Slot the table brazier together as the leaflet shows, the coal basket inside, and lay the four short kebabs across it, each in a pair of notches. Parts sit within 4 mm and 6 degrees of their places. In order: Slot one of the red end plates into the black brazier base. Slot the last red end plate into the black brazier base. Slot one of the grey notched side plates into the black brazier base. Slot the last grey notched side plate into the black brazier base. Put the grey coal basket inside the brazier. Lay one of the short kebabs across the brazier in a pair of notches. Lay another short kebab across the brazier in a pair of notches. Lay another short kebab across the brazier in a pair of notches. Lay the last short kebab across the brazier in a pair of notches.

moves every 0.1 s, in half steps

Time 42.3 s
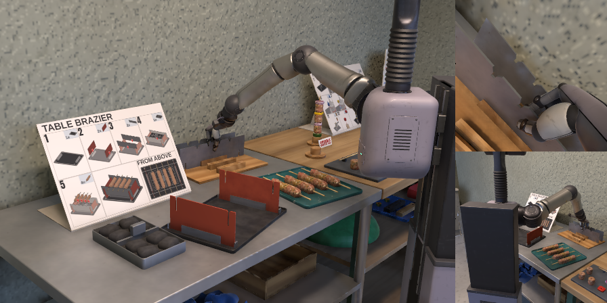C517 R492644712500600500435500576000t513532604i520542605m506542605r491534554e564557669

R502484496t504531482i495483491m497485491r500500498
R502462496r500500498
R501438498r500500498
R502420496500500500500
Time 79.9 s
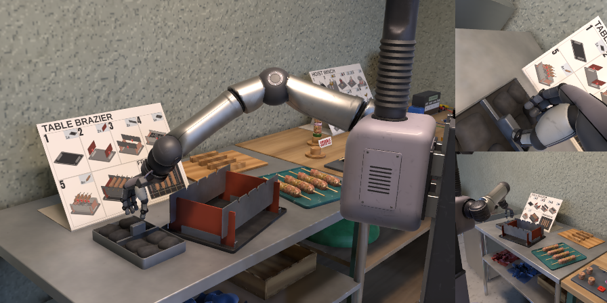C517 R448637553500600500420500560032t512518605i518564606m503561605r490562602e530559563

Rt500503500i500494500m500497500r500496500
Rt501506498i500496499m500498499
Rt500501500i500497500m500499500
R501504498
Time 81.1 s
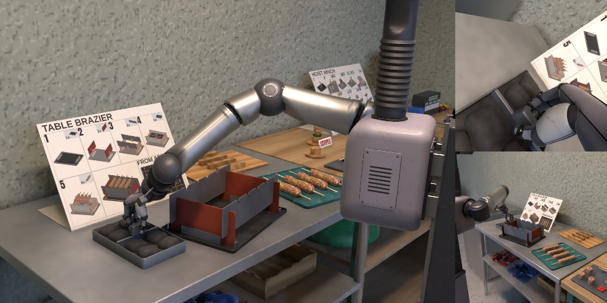C517 R448648553500600501420500560016t513525605i518553606m503554605r490554602e528565561

Rt500506500i500493500m500495500r500495500
Rt500506500i500498500m500495500r500495500
Rt500506499i500499499m500495500r500495500
Rt500501499m500497500r500495500
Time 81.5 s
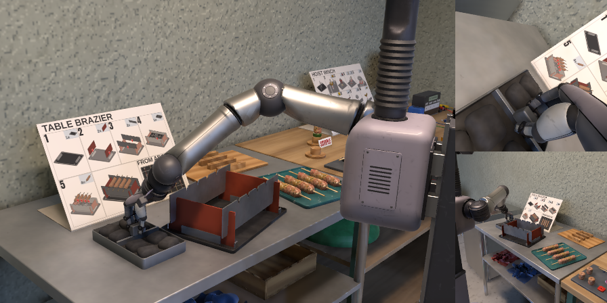C517 R448648553500600501420500560011t513528605i518552606m503551606r490549602e528565561

Rt501512496i499489497m500497498r500495499
Rt503525489i499482494m501493496
Rt505535481i499476490m501490494r501494498
Ri499478490m501491495
Rt504534482m500491496
Rr501494497
R501484498
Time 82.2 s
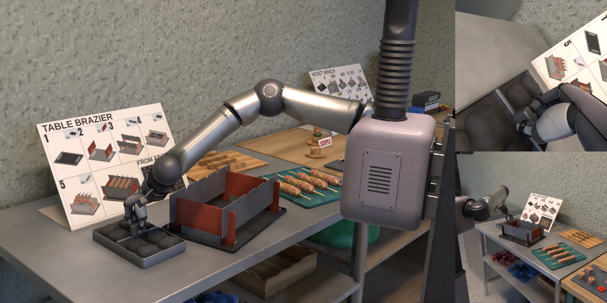C517 R448648553500600501420500560008t513529604i517550606m504549605r490548603e528565561

R501468498e505486509
R501452498
R501442498
R503444499r500496498
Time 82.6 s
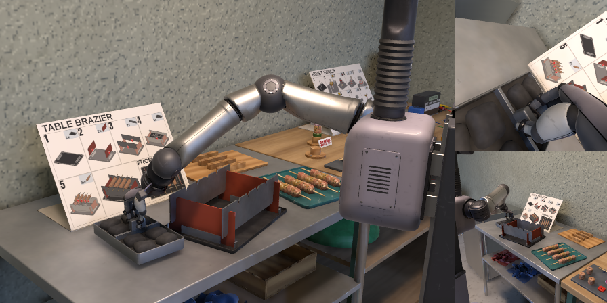C517 R448643553500600500420500560007t514529605i517551606m503549605r490546602e529562562

R503454499
R503470499
hold
hold
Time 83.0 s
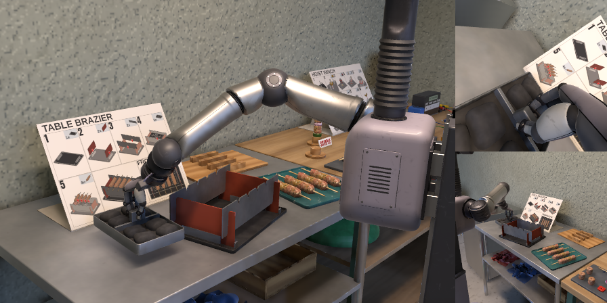C517 R448638553500600500420500560007t514529605i517551606m503549605r490546602e530559562

Rt502533482
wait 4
R503492497
Rt501533482
hold
hold
R503470499
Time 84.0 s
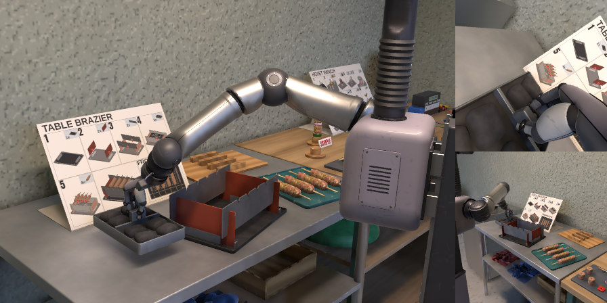C517 R448638553500600500420500560007t514529605i517551606m503549605r490547602e530559562

R504446500
R507420503502504501500
R515408506500508500500e522456514
R527406514500514500500
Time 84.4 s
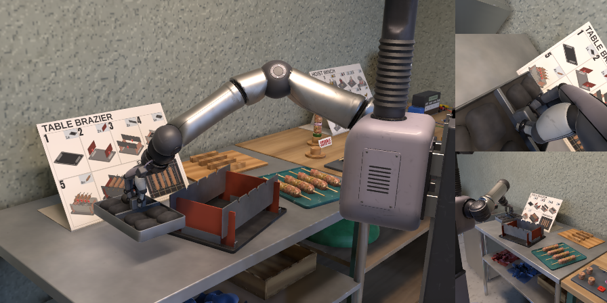C517 R448628553500600501421500562007t514529605i517551606m503549605r490547602e532553563

R536410522500522500500
R548426531502530501500
R556446537503536499500t500533482
R563466542503540499500
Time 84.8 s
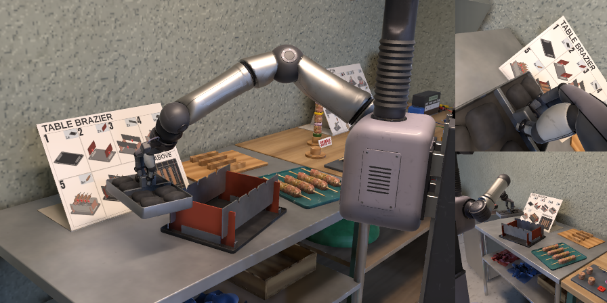C517 R455617558500600501431499573007t513529605i517551606m503549605r490547602e538544566

R564480543500542500500
R564488543500542500500e525474517
R564492543502542501500e523480518
R563492542503542499500
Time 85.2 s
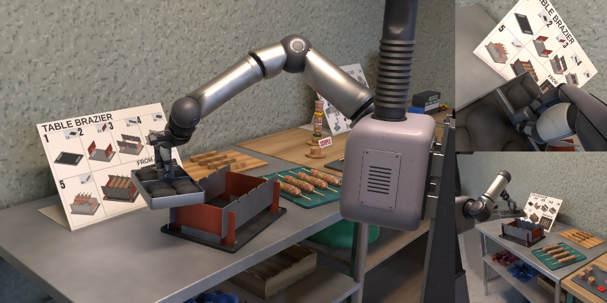C517 R464615564500600501448499585007t513529604i517551606m503549605r490547602e543539568

R563492542503540499500
R563490542501540498500
R564490543500540500500
R564490543500542500500
